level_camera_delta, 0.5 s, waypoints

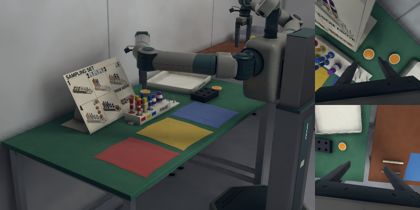R 525 641 2682, 0 100 0, 62 0 79, 128. L -76 790 2329, 1 100 -1, -22 1 98, 79. Base. Camera 899, 0 36 93, 100 -1 0

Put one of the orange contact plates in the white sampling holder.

R500500500500500500500 L492595507501491500500
